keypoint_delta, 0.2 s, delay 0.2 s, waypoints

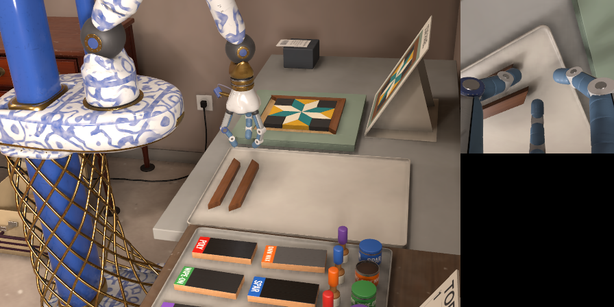R -7 735 1473, 0 100 0, 95 0 30, 46, tips 0 -31 147, 27 16 147, -27 16 147. Base. Camera 1594, -3 46 88, 100 7 0

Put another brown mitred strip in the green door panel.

R490510392513500480485501515t500500500i500500500m500500500 B499501500
